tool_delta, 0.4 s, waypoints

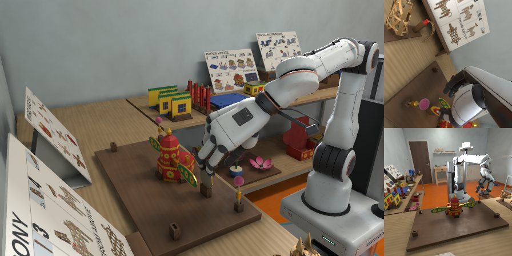R 72 381 694, -24 87 43, -85 2 -53, 41, tips 21 35 177, 33 97 178, 9 97 177, -14 58 89, -30 56 80. Base. Camera 542, 0 37 93, 100 0 0

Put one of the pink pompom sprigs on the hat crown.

R534458481502547504501t500499500i500500500m500500500r500499505l501500504 B500500500
